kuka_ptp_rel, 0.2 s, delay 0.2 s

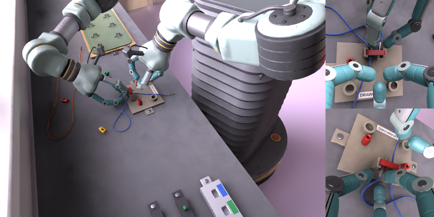R joints 67 27 -74 52 -116 128 100, 493 -174 31, -54 45 -71, 55 83 10, 17, tips 0 -19 148, 14 8 147, -13 8 147. L joints 82 5 -104 111 -155 76 17, 438 -144 60, 36 -41 -84, 9 -88 47, 13, tips 0 14 132, 12 -8 133, -12 -7 132. Torso joints 301. Base. Camera 753 303 527, -44 -50 -74, -68 73 -8

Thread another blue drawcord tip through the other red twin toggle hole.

R: PTP_REL {A1 0.14, A2 -0.30, A3 -0.28, A4 -0.59, A5 0.02, A6 0.13, A7 -0.68}
R: GRIP(14.1)
L: GRIP(12.1)
